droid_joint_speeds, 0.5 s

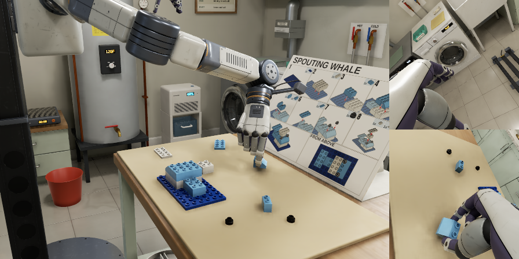R joints 47 64 -64 72 -127 100 -39, 442 -597 38, 1 0 -100, -67 -74 0, 15, tips 15 25 124, 15 66 125, 6 44 65, -10 41 58, -21 40 52. L joints 82 53 -52 109 66 -97 46, 561 255 399, 0 0 -100, -100 0 0, 96, tips 15 12 123, 21 -106 124, 4 -106 125, -13 -107 122, -28 -104 102. Torso joints 785. Base. Camera -79 -1262 390, 43 85 -31, 89 -45 0

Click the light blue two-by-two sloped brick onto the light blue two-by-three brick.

[-0.16, 0.47, 0.17, 0.38, 0.53, 0.23, 0.55, 0.99, 0.000, 0.000, 0.000, 0.000, 0.000, 0.000, 0.000, 0.002, -0.005, -0.002, 0.002, -0.002, -0.001, 0.001, -0.002, 0.00, 0.00, 0.00, 0.00, 0.00, 0.00, 0.00, 0.00, 0.000, 0.000, 0.000, 0.000, 0.000, 0.000, 0.000, 0.000, 0.000, 0.000, 0.000, 0.000, 0.000, 0.000, 0.000, 0.000, 0.000, 0.000, 0.000]
